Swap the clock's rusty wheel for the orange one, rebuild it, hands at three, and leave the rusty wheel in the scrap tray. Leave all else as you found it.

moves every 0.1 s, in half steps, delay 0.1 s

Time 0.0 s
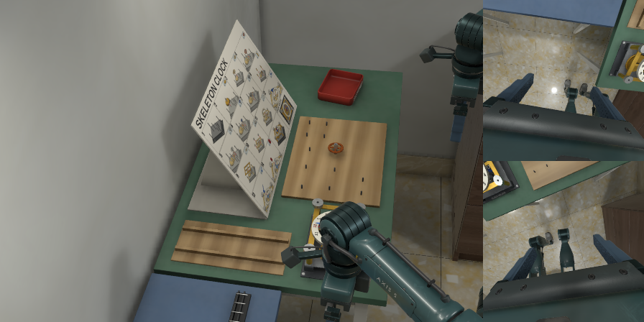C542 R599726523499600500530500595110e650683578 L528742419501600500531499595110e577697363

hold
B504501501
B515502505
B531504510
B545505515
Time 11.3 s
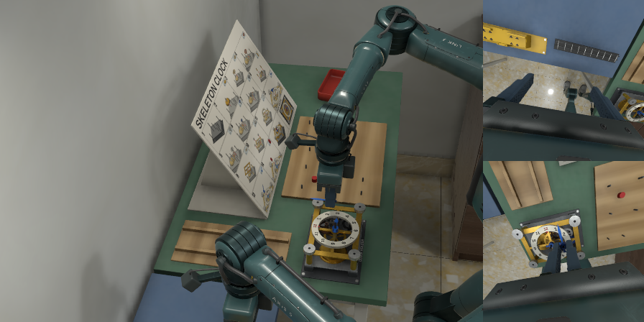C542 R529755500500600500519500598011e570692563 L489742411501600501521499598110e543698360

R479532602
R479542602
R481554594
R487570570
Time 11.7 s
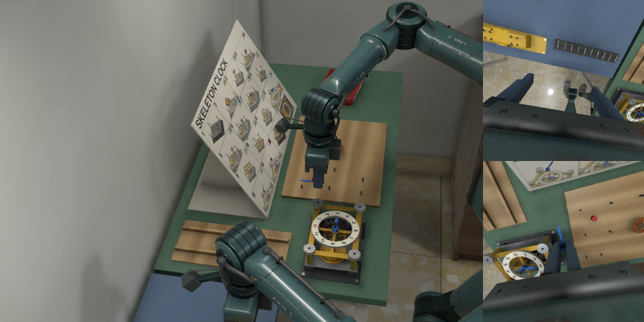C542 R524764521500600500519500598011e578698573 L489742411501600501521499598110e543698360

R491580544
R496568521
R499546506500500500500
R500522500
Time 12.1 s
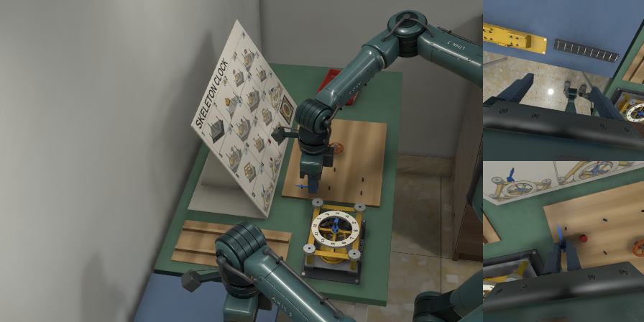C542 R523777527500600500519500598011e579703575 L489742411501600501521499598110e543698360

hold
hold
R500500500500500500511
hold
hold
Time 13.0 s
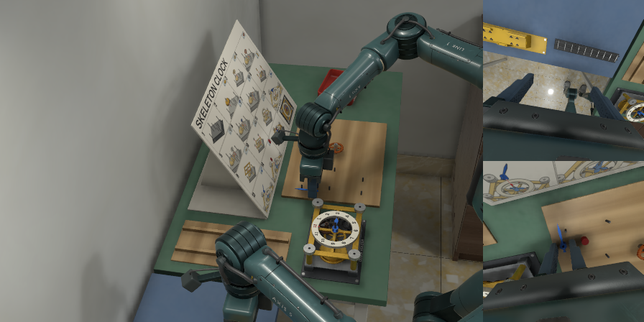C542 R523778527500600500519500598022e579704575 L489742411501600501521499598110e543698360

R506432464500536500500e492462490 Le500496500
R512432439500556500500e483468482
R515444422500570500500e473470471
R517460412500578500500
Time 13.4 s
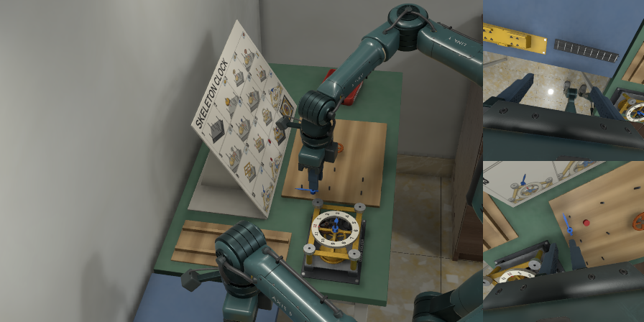C542 R525763518500600500547500588022e576696571 L489742411501600501521499598110e543697360

R518468407500580500500
R518472410500580500500
R518476415500582500500
R515488422500582500500
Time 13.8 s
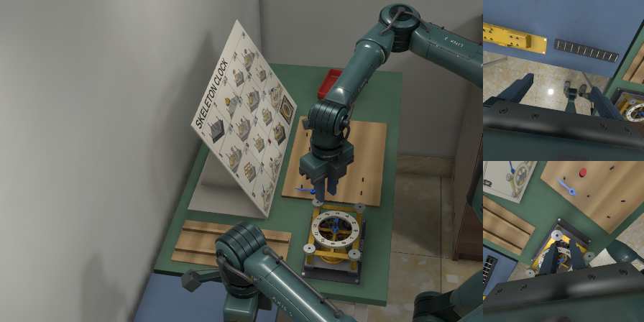C542 R529757501500600500584500554022e570692564 L489742411501600501521499598110e543697360

R515508431500582500500e470490453
R509522451500572500500e479496466
R505530477499558502500e489506484
R500526496499538502500e497510498
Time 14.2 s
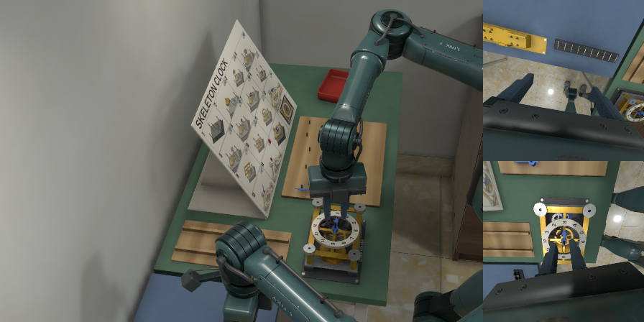C542 R532758487500600501600500500022e564690554 L489742411501600501521499598110e543697360

R500514500498518499500e498506499
R500504500
hold
hold
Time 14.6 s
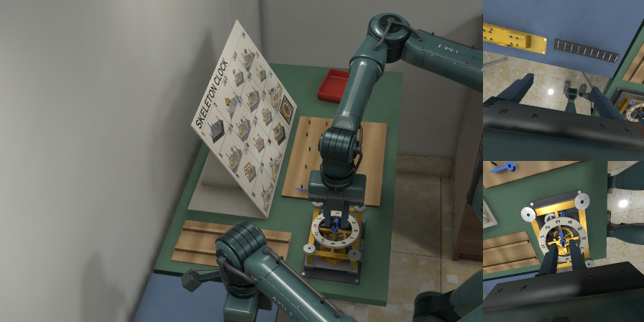C542 R532761486500600500598500482022e563692553 L489742411501600501521499598110e543697360

hold
R498512499
R498524499
R500524500500502500500
R500514500
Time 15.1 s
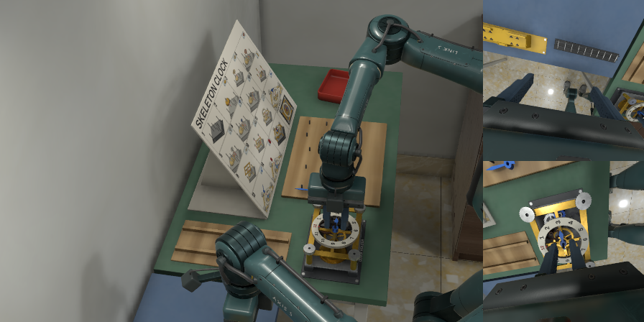C542 R532764486500600500598500482022e563693553 L489742411501600501521499598110e543697360

R500508500
hold
hold
R500500500502500501477
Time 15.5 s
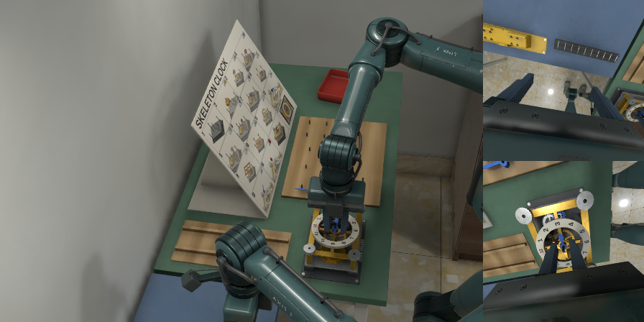C542 R532766486500600500598500481022e563694553 L489742411501600501521499598110e543697360

hold
hold
hold
hold
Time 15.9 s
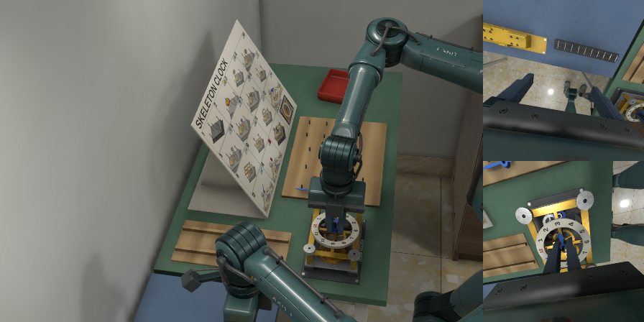C542 R532766486500600500598500481012e563694553 L489742411501600501521499598110e543697360

hold
R500478500
R500456500
R500444500
R501446506
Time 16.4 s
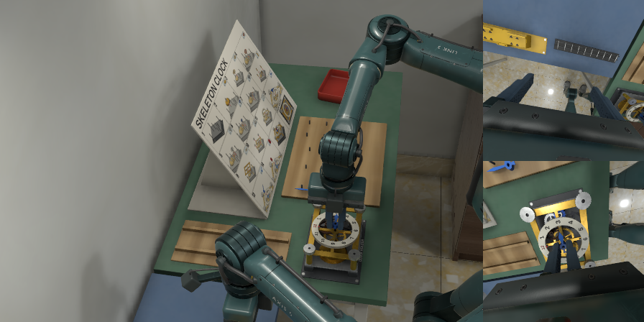C542 R532761486500600500598500481011e563692553 L489742411501600501521499598110e543697360

R512472545
R523500585
R525520603
R527528600e562512574
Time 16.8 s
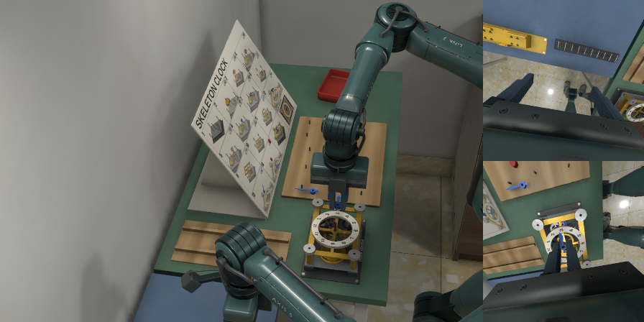C542 R534755495499600500598501481011e569689561 L489742411501600501521499598110e543697360

R527532597e567512570
R526534599500500500500e570520565
R524538598e572524559
R524544590e568524550
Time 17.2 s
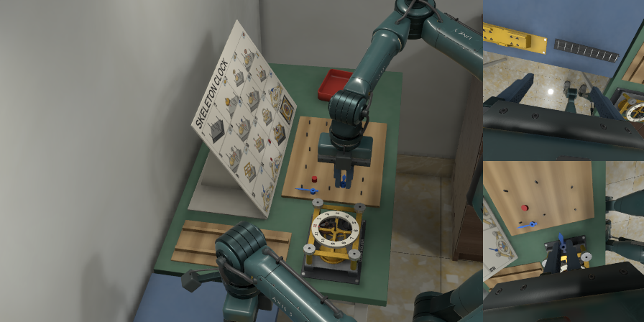C542 R539762517499600500598501481011e583692577 L489742411501600501521499598110e543697360

R519556568e548526532
R513566548e525528516
R506558525
R502540508
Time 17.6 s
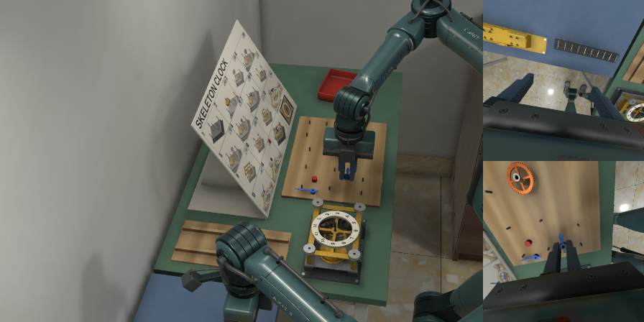C542 R543775533500600500598500481011e594699585 L489742411501600501521499598110e543698360

R500520500
hold
hold
R500502500
R500504500
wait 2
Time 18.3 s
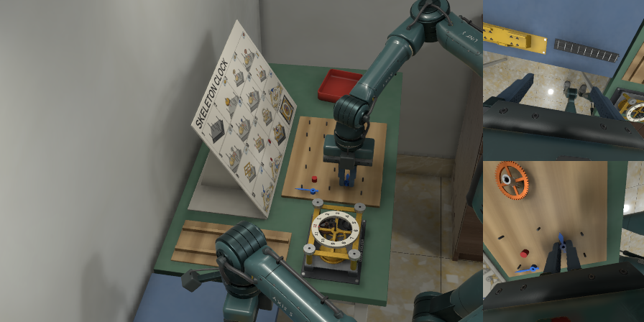C542 R543779533499600500598501481011e593700585 L489742411501600501521499598110e543697360

R500502500
R500500500500500500511
hold
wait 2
R498496499
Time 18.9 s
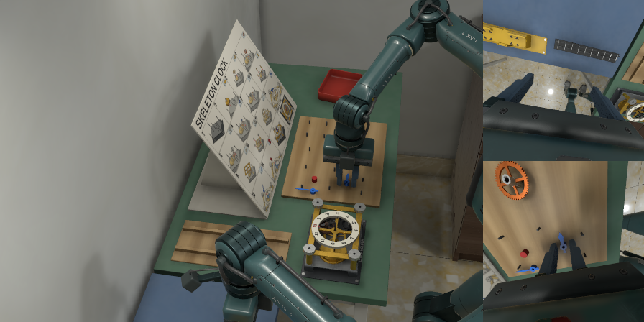C542 R543779533499600500598501481022e593701585 L489742411501600501521499598110e543697360

R499474497
R498448492500500500540
R491430469500500500540
R485426441498500499540
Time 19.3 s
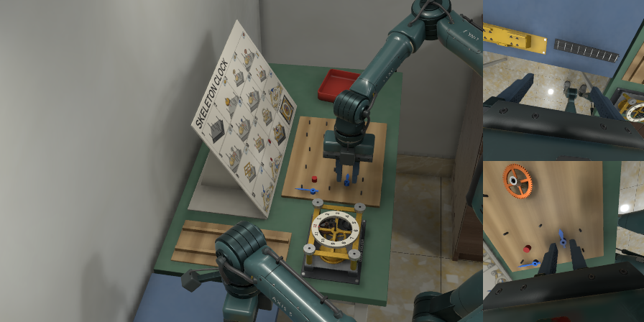C542 R543773532499600500598501481029e594698585 L489742411501600501521499598110e543697360

R478438418500500500540
R475456404500500500540e428468446
R472468398500500500540
R473474396500502500540
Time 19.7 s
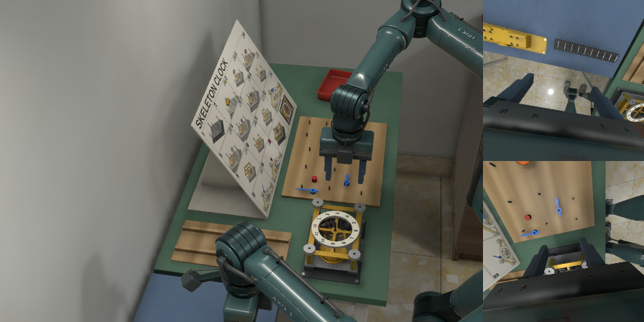C542 R539760516499600500598501481065e583692577 L489742411501600501521499598110e543697360

R474478399500502500536
R476484407
R479504421
R484524436
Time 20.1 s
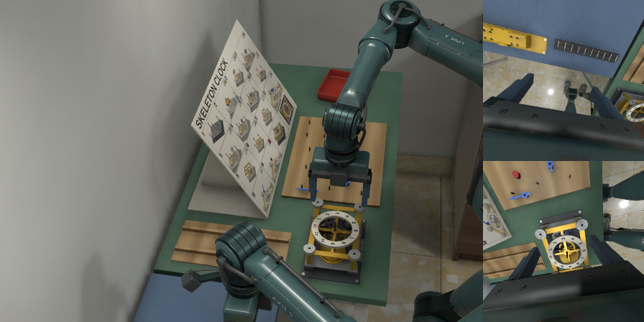C542 R534755495500600500598500480101e569689561 L489742411501600500521499598110e543697360

R490536463
R497538489e492510490
R500526500e498506499
hold
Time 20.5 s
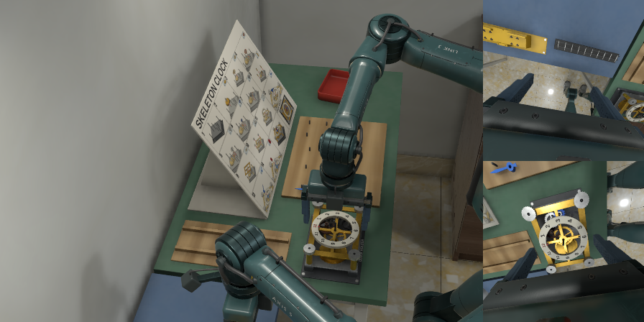C542 R532762486500600500598500480110e563692553 L489742411501600501521499598110e543697360

hold
hold
hold
hold
R502508501
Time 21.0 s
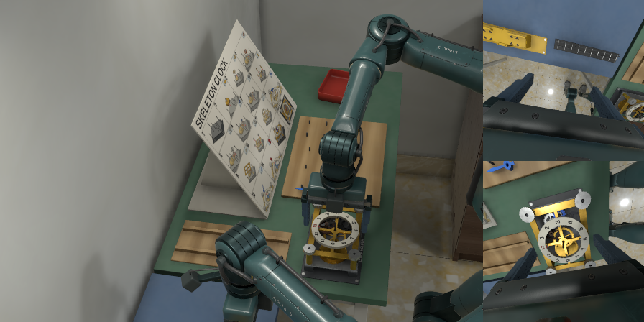C542 R532763486500600500598500480110e563692553 L489742411501600501521499598110e543697360

R501516503
R501516503
R500510500
R501506498
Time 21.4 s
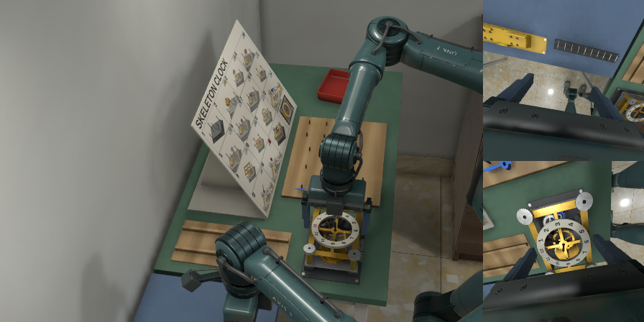C542 R532766486500600500598500480110e563694553 L489742411501600501521499598110e543697360

hold
hold
R500500500500500500460
R500500500500500500460
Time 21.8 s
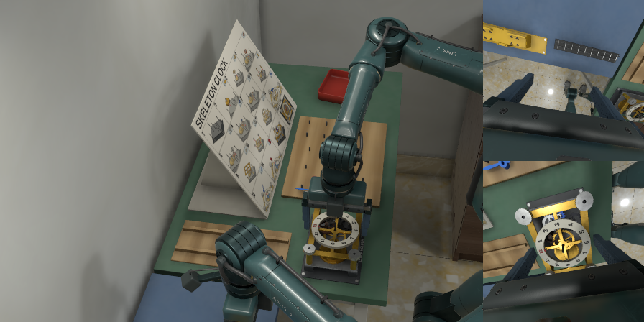C542 R532766486500600500598500480108e563694553 L489742411501600501521499598110e543697360

R500500500500500500460
R500500500500500500490
R500500500500500500490
R500500500500500500490
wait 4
R500478500
R500456500
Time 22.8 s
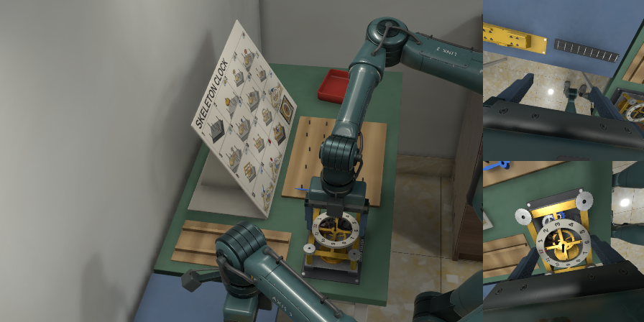C542 R532766486500600500598500480098e563694553 L489742411501600501521499598110e543697360

R500440500
R502440508
R513462548
R525490589
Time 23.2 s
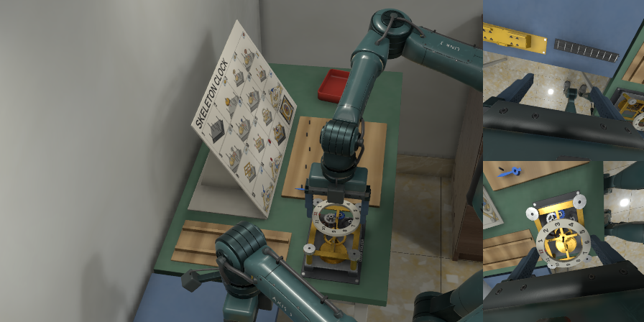C542 R533754488499600500598501481098e566688557 L489742411501600501521499598110e543697360

R531506609
R530512606e572506581
R530514603e577508574
R531514602e577512565
